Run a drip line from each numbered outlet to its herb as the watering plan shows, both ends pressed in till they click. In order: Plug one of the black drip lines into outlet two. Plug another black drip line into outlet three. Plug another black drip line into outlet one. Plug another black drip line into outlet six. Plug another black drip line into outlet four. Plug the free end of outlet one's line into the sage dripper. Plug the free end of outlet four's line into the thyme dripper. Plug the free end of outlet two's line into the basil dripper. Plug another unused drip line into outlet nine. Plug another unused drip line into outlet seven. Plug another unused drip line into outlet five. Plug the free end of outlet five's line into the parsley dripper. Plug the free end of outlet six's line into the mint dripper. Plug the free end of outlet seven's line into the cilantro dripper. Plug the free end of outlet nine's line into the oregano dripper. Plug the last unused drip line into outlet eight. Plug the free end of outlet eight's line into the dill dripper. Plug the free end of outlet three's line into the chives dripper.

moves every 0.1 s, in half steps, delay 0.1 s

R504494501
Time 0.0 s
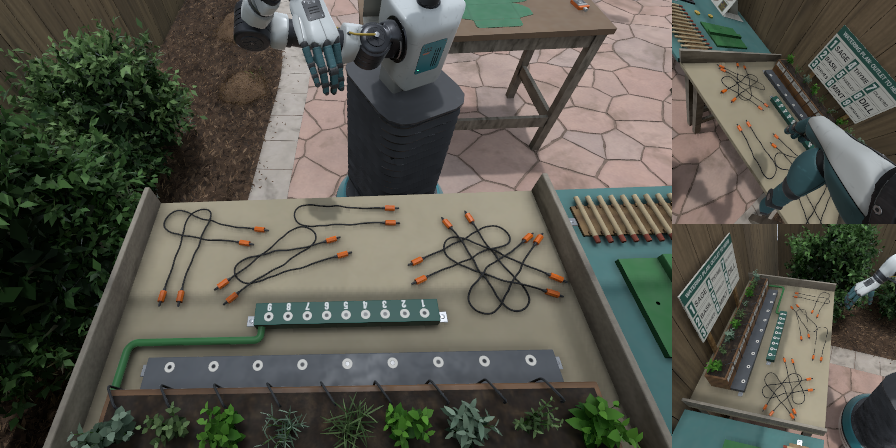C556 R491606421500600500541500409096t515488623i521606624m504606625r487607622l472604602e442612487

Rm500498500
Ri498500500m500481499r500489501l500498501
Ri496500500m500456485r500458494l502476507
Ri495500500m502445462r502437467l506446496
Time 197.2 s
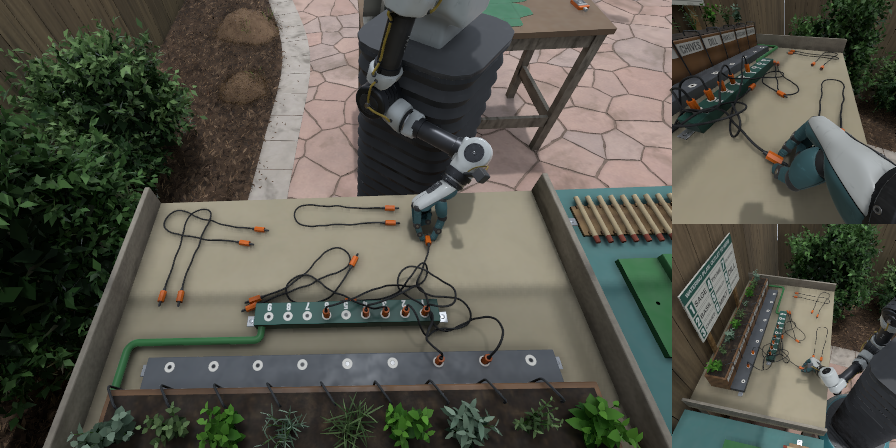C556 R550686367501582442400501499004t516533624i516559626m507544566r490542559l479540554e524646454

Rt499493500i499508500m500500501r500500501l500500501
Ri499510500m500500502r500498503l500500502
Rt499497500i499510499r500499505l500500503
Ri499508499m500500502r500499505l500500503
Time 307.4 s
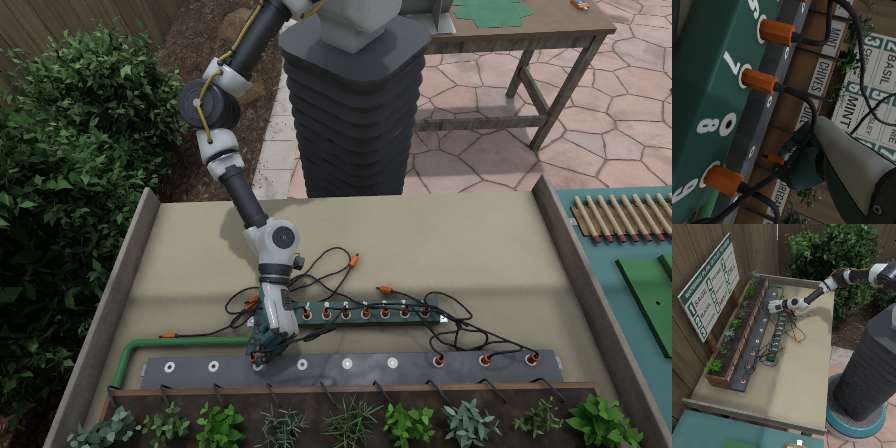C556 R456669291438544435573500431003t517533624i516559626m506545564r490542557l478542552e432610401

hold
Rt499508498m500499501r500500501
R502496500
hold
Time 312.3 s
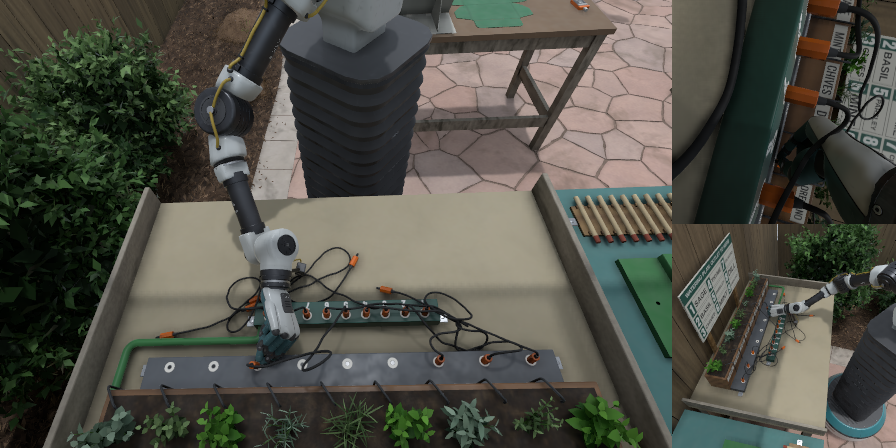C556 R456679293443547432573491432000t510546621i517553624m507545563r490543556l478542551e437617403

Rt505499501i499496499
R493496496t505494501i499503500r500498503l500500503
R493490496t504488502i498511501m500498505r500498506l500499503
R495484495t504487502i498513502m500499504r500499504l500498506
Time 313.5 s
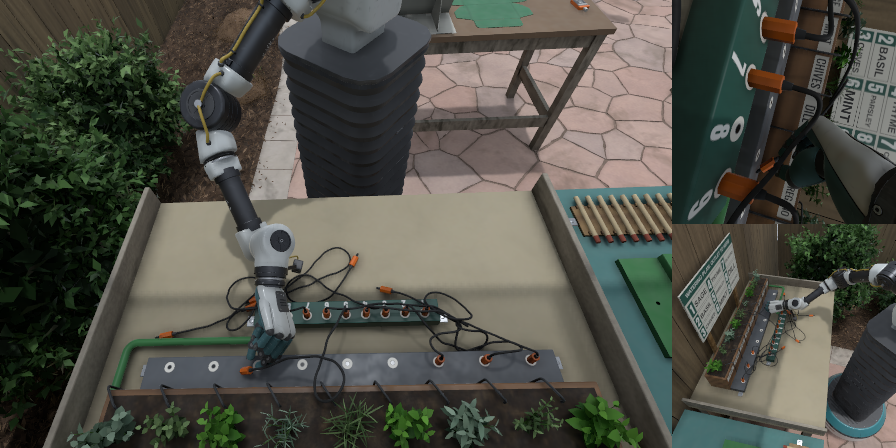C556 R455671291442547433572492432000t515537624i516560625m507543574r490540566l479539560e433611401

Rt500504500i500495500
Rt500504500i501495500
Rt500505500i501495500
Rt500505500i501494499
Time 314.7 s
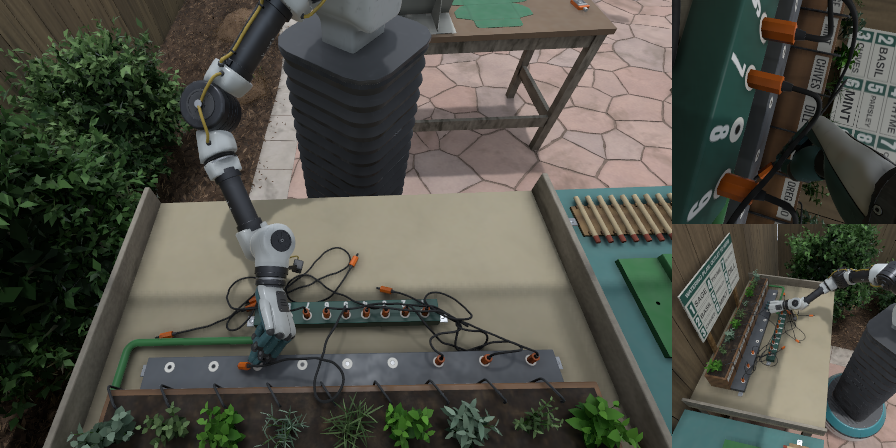C556 R455671291442547433572492432000t514542625i517552626m507544571r490540563l479539557e433611401

Rm500500497r500500497l500500498
Rm500500497r500500497l500501498
Rm500500497r500501497l500501498
Rm500500497
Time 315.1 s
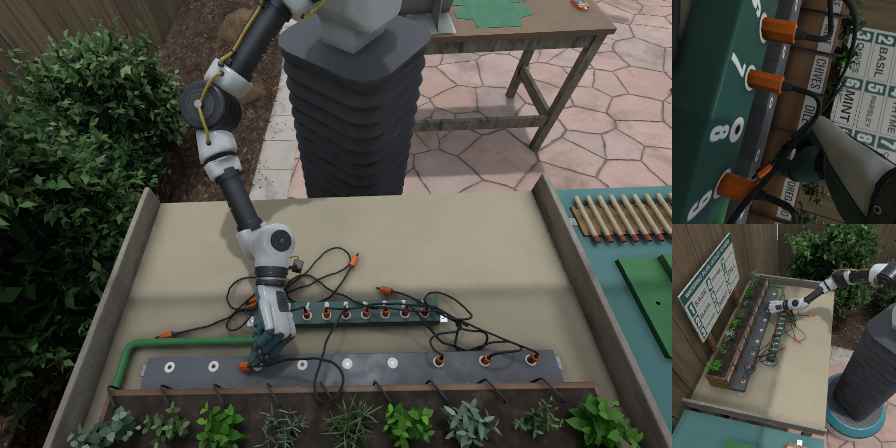C556 R455671291442547433572492432000t515543624i519551626m507544567r491540559l479539554e433611401

Rm500500497l500501499
Rm500501498r499501499l500501499
Rl500501499
Rm500501499r499501499l500501499
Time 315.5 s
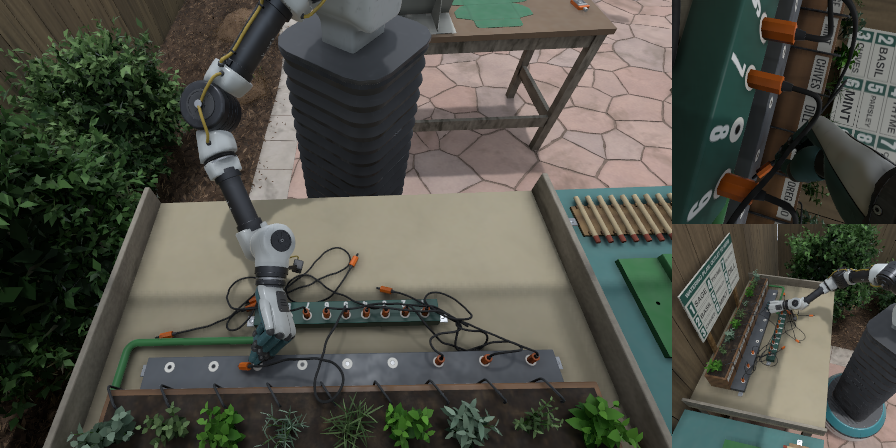C556 R455671291442547433572492432000t515543624i519551626m507544563r490541557l478541551e433611401

Rr500502499
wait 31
R502494502
R500488510t502511496i500488495m500500501r500500501l500500501
R498482520t501499499i498499499m500499505r500498504l500500503
R493468523498502498500t500487500i497512500m500499506r500498508l501498506
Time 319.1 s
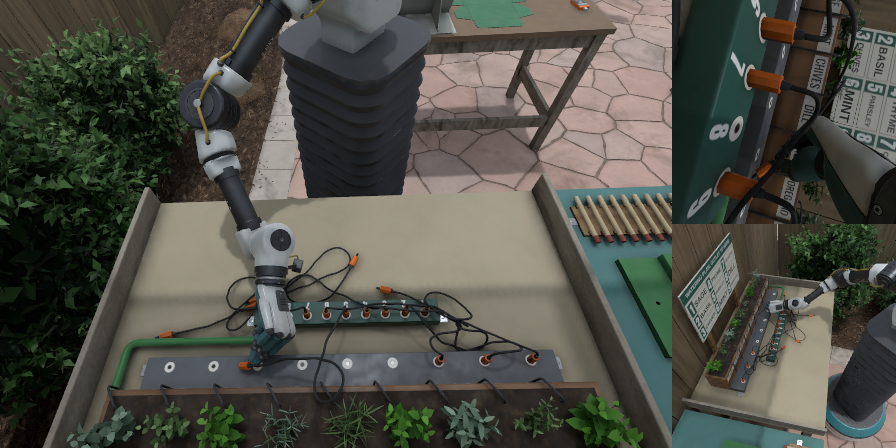C556 R455671291442547433572492432000t515543624i519551626m507545563r490543556l478542551e432610401

R486456519497508495500t500484500i497517500m500498508r500498508l501498507
R488452510493520484500i498514500m500500507
R492454498489530473500m500500502r500499503l500499503
R495464495487536465500m500500502
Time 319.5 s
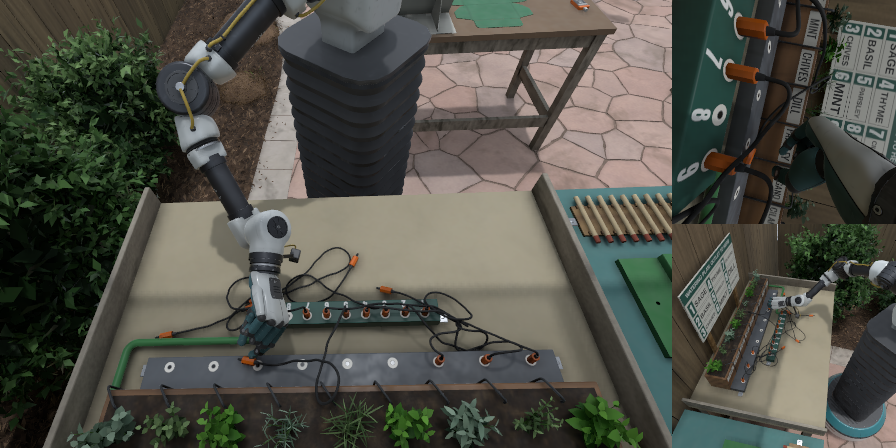C556 R452664295441548436568487428011t515528624i516566626m507543572r490541565l479540558e426598398

R495474497488538463500m499500502
R494482501490540461500
R494484501492540460500
R493488503492538460500
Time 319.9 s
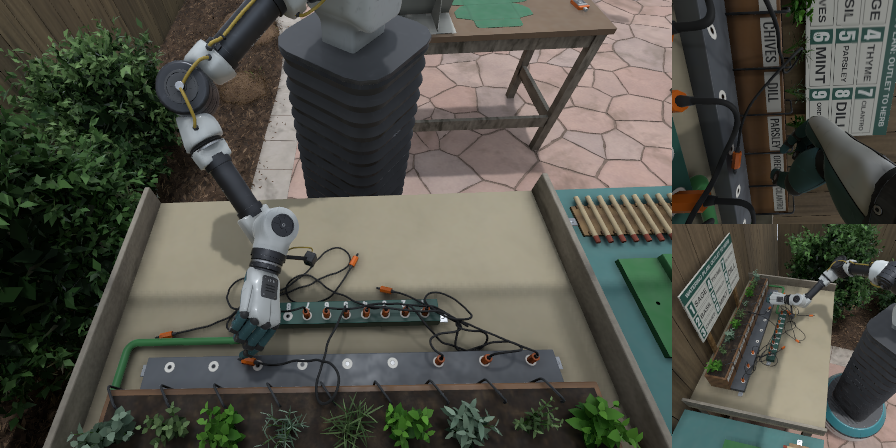C556 R451659294440560447541466415015t515526624i515567626m506543574r490540566l478539559e427598397

R494492501494538460500
R494498501494538460500
R492500498497538458500
R490506500497536456500
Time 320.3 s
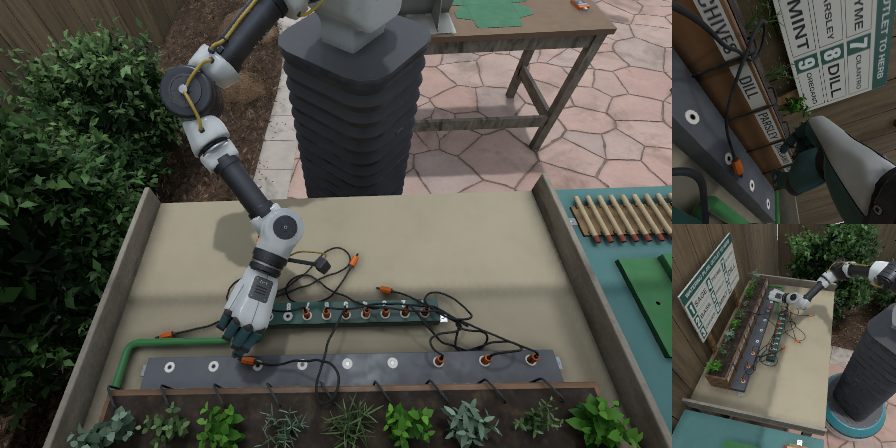C556 R449659295447575460506456410015t515526624i515568626m506543574r490540566l478539559e429600396

R488510498499534457500
R489518496503530458500
R489526496504526460500
R493532494505518468500
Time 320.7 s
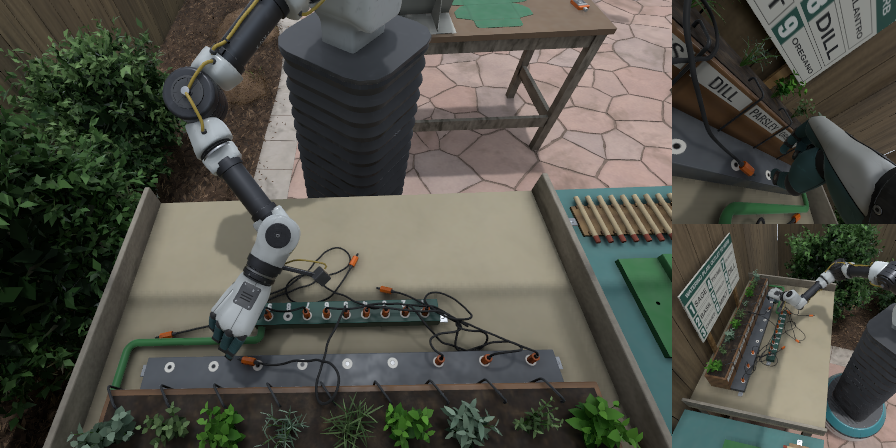C556 R447663294464588471471459413015t515526624i515568626m506543574r490540566l478539559e431600394

R497534493503512474500
R504524493
R507512495
R507502497
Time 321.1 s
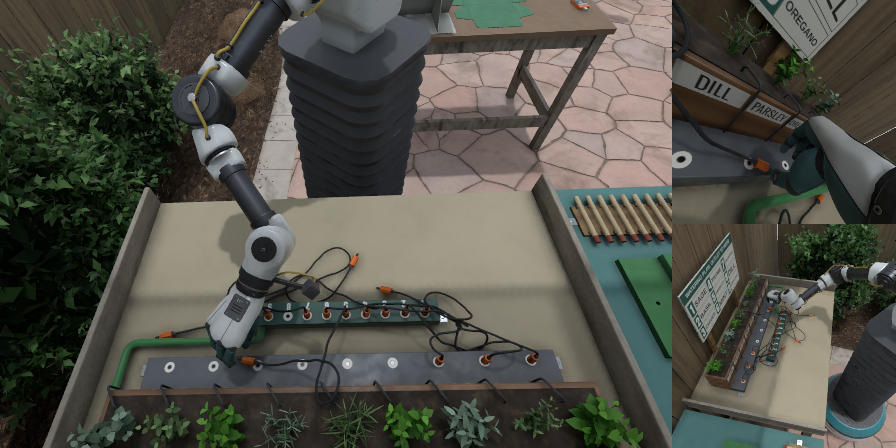C556 R447670293478595476456469416015t515526624i515568626m506543574r490540566l478539559e434605395

hold
hold
hold
R503496503503500503500
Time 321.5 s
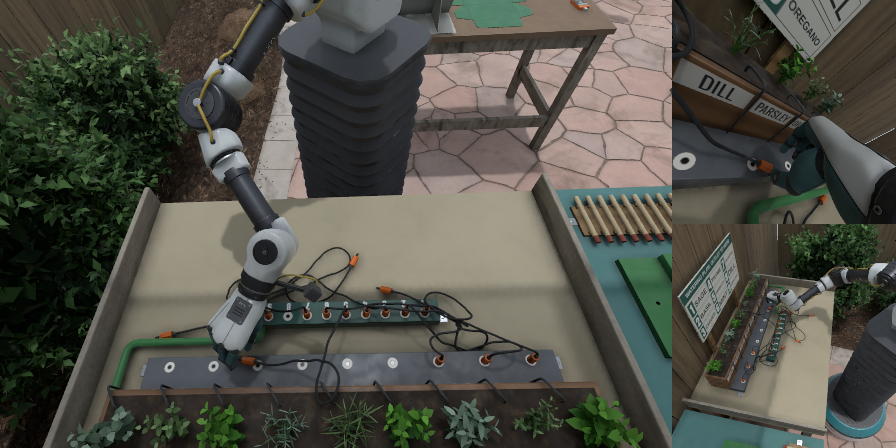C556 R448671292478595476457468416015t515526624i515568626m506543574r490540566l478539559e435607395

R506498501507498508500
R508498500511498515500
R509500498514496521500
R513502499518496528500
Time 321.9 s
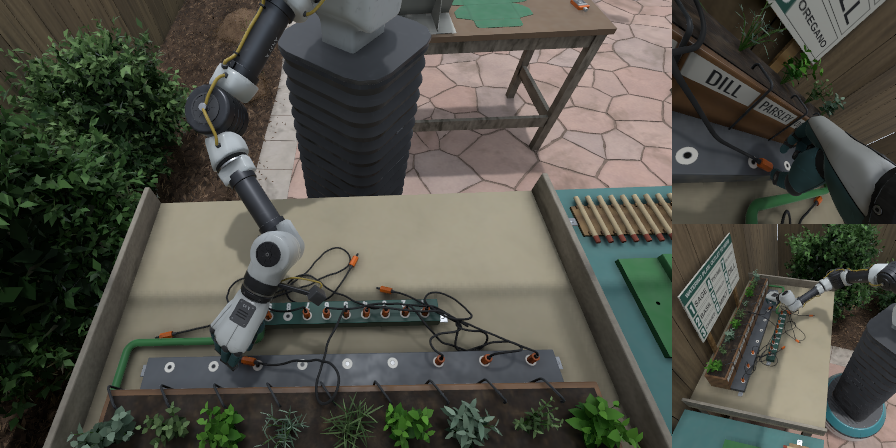C556 R448671292472594481460470414015t515526624i515568626m506543574r490540566l478539559e438610395

R515504497524494534500
R517504497525494536500
R515504497527494536500
R515506499525494534500
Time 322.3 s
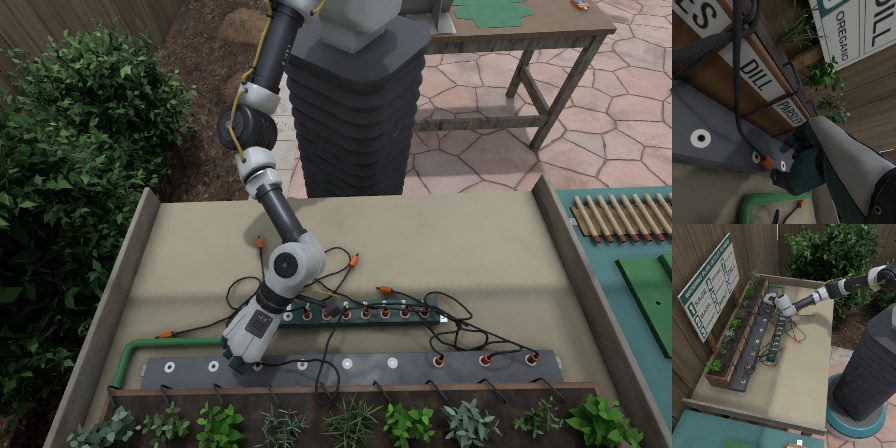C556 R450672292452587494469476408015t515526624i515568626m506543574r490540566l478539559e450619393

R515504499524494534500
R512504501519496527500
R510502502514496521500
R506506501509498514500
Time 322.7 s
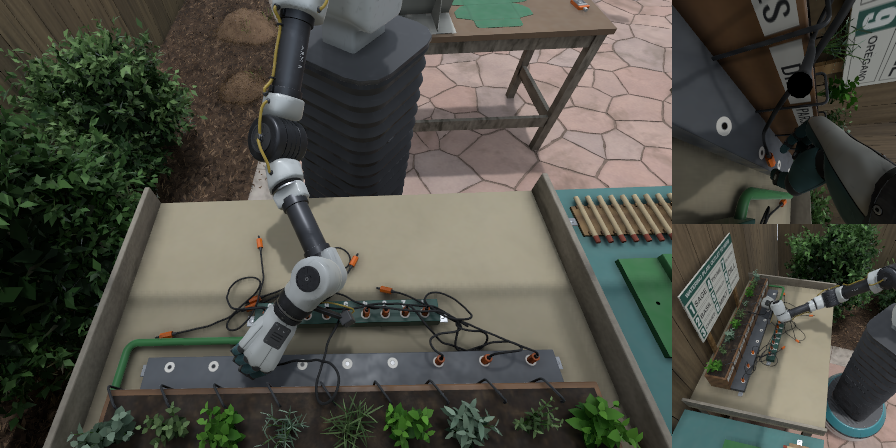C556 R452673292435576505476486404015t515526624i515568626m506543574r490540566l478539559e465624390

R504510501
R500514498
R500516500t500506500i500495500
R502514500
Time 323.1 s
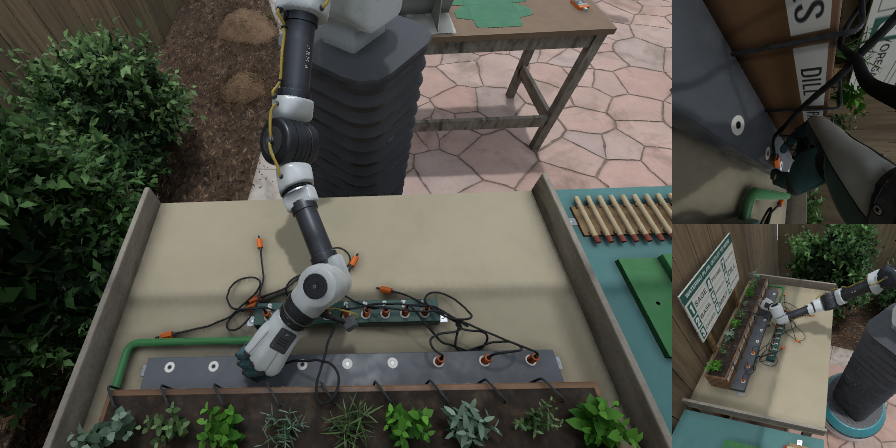C556 R452676291431572507477487403015t515526624i515568626m506543574r490540566l478539559e472624388

R502510502i500494500
Rt500505500i500494500
Rt500505500i500494500
R500496502t500505500i500494500
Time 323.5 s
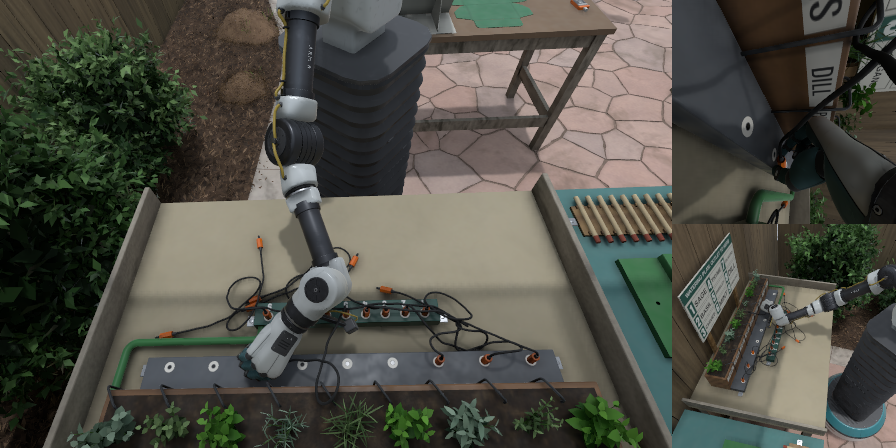C556 R452678291431572506477487403005t515532625i516560626m506543574r490540566l478539559e474624388

Rt501502499i501497499
Rt501506498i501493497m500500498r500500499l500500499
Rm501500497r500500497l501500497
Rt501505499i500496499
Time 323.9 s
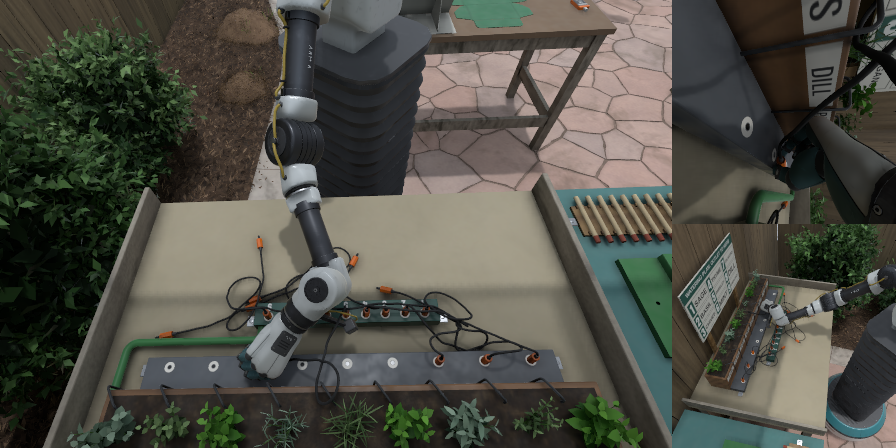C556 R452678291431573506477487403003t514533625i516558625m506544574r490540565l478539559e474624388

Rm500500497r500500497
Rt502505499m500500497r500501498l500501498
Rm500500497r500501498
hold
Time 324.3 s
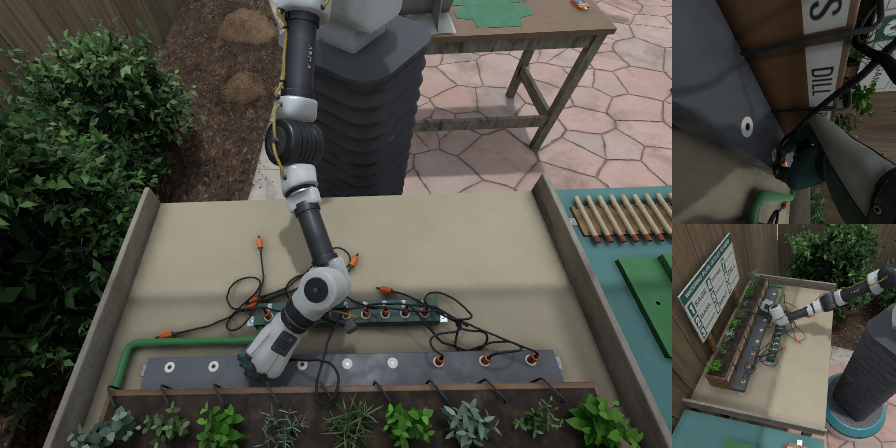C556 R452678291431573506477487403003t514533625i516559626m506544570r490540562l479539556e474624388

R499496504
hold
hold
hold
R499484506t501506498i501494498m500500499r500501499l500500499
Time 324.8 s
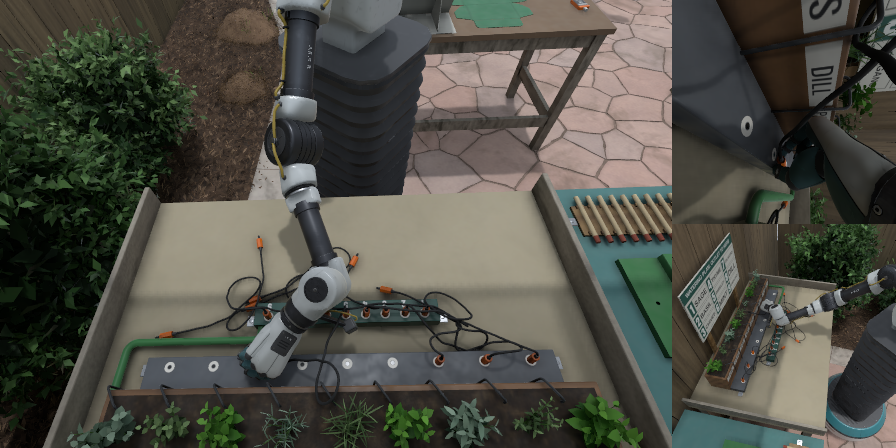C556 R452678291431573506477487403003t515533625i516559626m507544569r490541561l479540555e474624388

R500470508t501507498i501493498m500500498r500501498
R499458512498500500500t501508498i501492498m500500497l500501498
R501454515495504497500r499501498
R501456515490508492500m500501498
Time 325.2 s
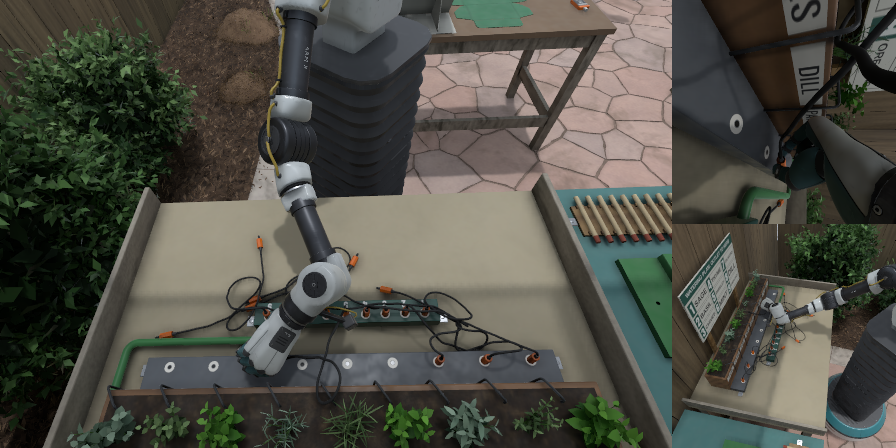C556 R452674292432573506478487403003t515533624i516558626m507544567r490542560l478540554e469624389

R501462513482514488500t501509498i501491497
R500468508477518483500t501508498i501492497r500500499l500500499
R501472504472522480500
R502474502470522475500
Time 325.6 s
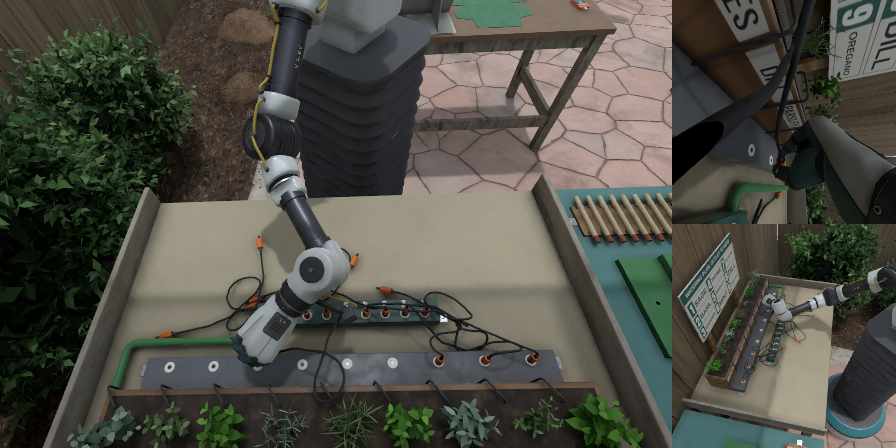C556 R452667294438578503468478408003t515533625i516558626m507545565r490542558l478541553e462623391

R500480502470524475500
R500482502471524473500
R500484502469524473500
R500486502469524475500
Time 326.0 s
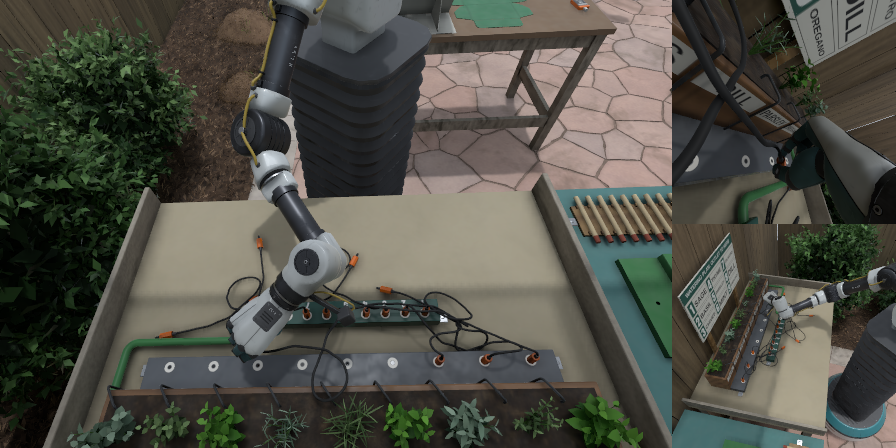C556 R452664293453588494449468420003t515533625i516558626m507545565r490542558l478541552e456621391

R500488502470524475500
R502490502471524473500
R502490502471524473500
R500490502471524473500
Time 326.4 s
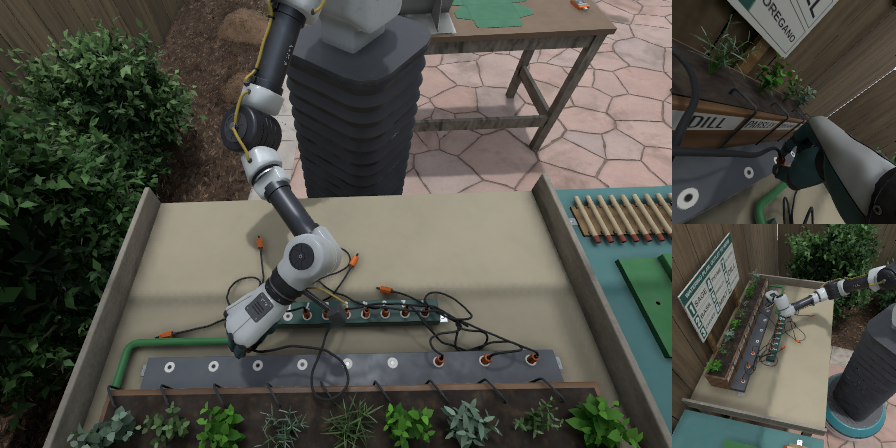C556 R453663293468593482431464437003t515533625i516558626m507545565r490542558l478541552e452619392

R500490502471524473500
R502492502471524473500
R502492502471524473500
R502494502471524471500
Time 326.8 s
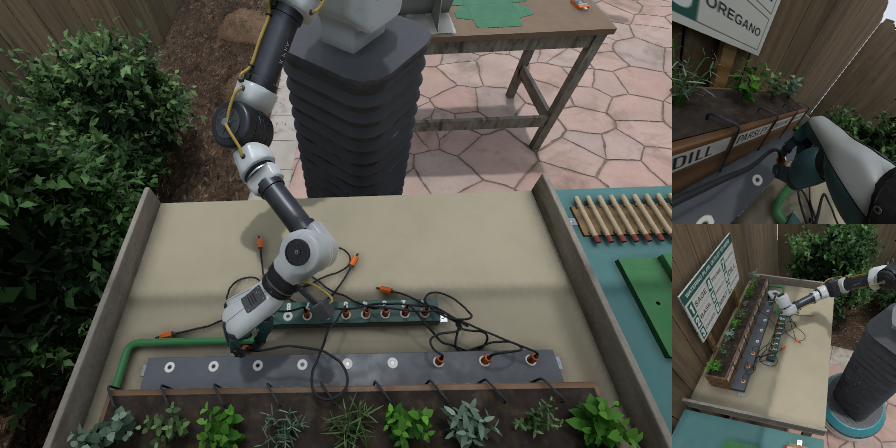C556 R453662292481592467416467458003t515533625i516558626m507545565r490542558l478541552e448617392

R502496502471524471500
R502498502471524471500
R501500504473524474500
R501504504475522474500
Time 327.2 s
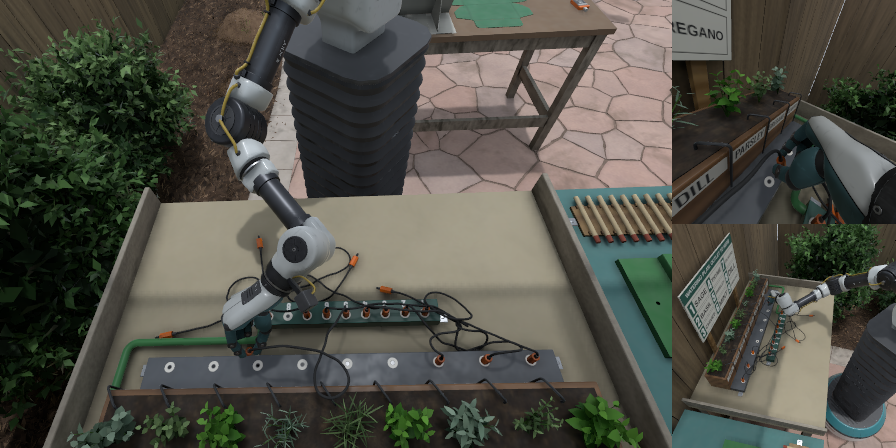C556 R454661292492587451405479478003t515533625i516558626m507545565r490542558l478541552e445615393

R503508505476518477500
R503512507478516479500
R503518507481514482500
R501526504488510487500
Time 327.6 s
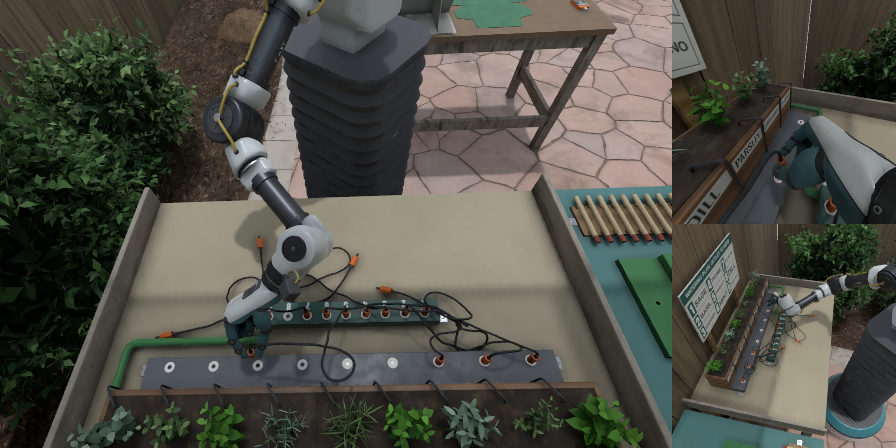C556 R454663292499578438400493494003t515533625i516558626m507545565r490542558l478541552e444616395

R502530500493504492500
R502526500497502495500
R502520500
hold
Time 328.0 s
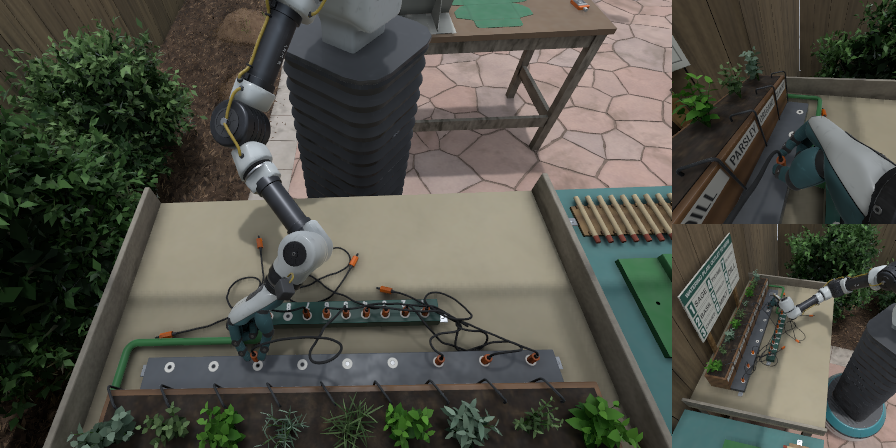C556 R454669292501575433400500499003t515533625i516558626m507545565r490542558l478541552e447620396

R502502502
hold
hold
hold
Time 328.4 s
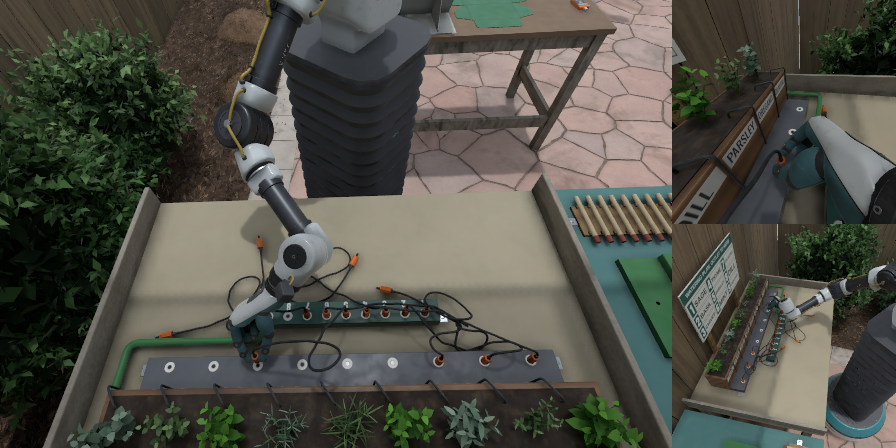C556 R454671292501575433400500499003t515533625i516558626m507545565r490542558l478541552e448621397

hold
R502496500
hold
hold
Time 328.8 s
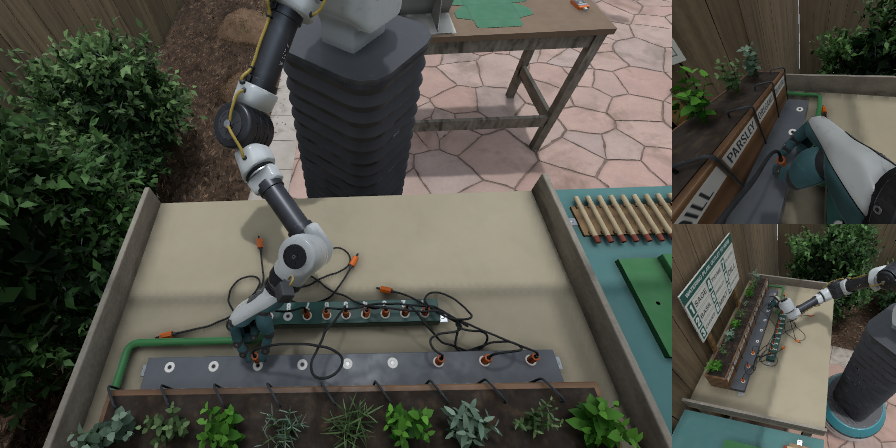C556 R454671292501575433400500499003t515533625i516558626m507545565r490542558l478541552e448621397

hold
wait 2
R500498498502500500500
R497500493504500501500
R498500491506500501500
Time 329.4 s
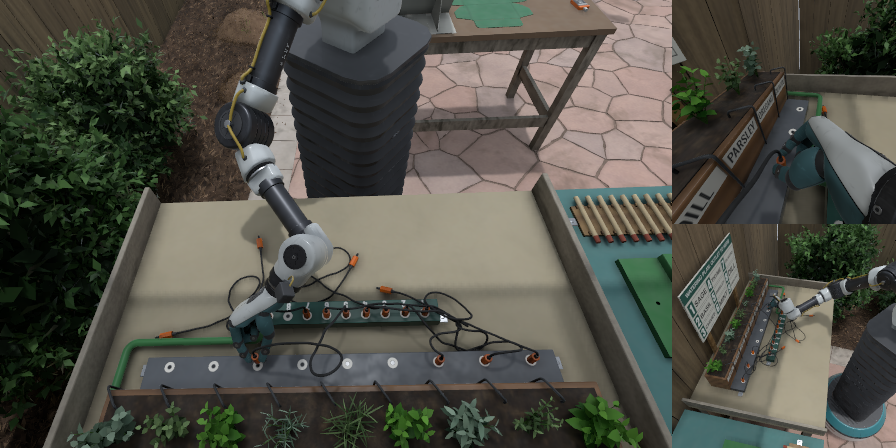C556 R454671292501575434400500499003t515533625i516558626m507545565r490542558l478541552e448621397

R497500493506500501500
R498502498
R500504500
R502504502
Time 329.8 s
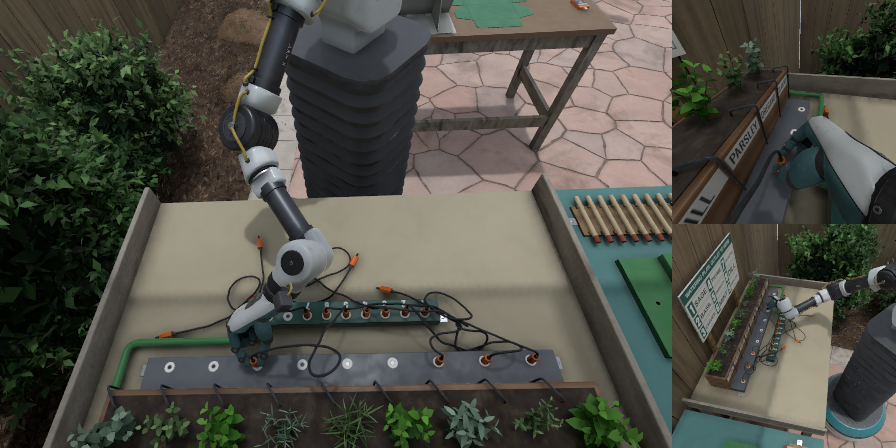C556 R453672290501577436400500499003t515533625i516558626m507545565r490542558l478541552e450621395

R502502502
R502502502
R502502502
R502502502
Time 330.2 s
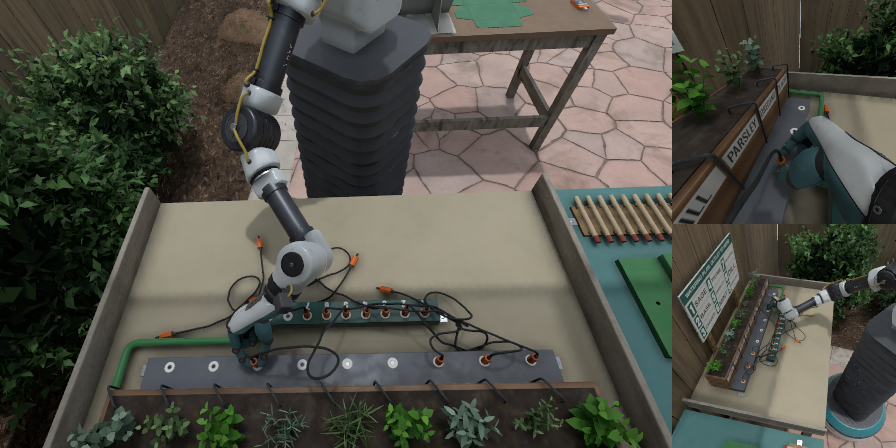C556 R453673290501577436400500499003t515533625i516558626m507545565r490542558l478541552e451622395

hold
R502502502t500510497i501491497m500500499
R502504502t500511497i502489497r500501499
R502506502t500513496i502488496m500500498l500501499
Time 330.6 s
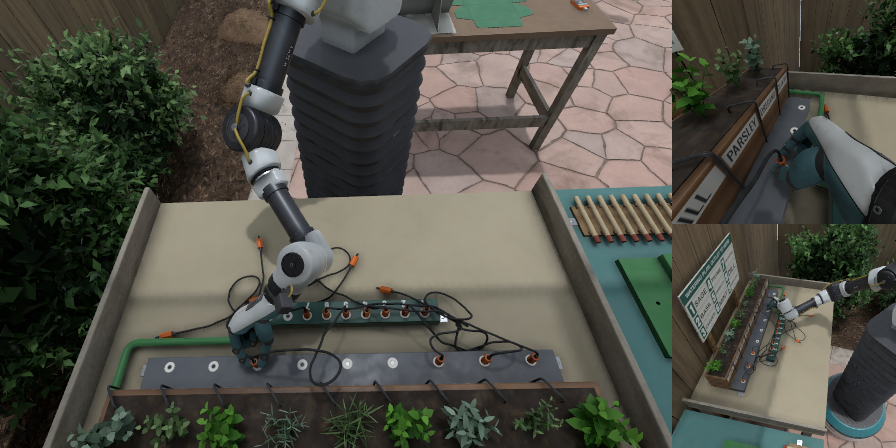C556 R453673290501577436400500499003t515533625i516558625m507545565r490542558l478541552e452622395

R502508502t500514495i502486495r500501498
R502510502t500516495i502485494
R502510502t501516495
R500508502
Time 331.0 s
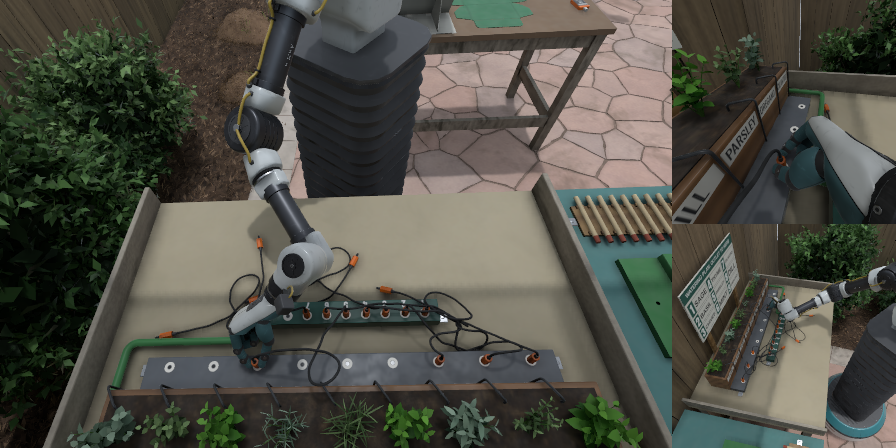C556 R454674290501577436400500499002t515533624i516557625m507545563r490543556l478542551e453623396

R500508502
R502508502
hold
hold
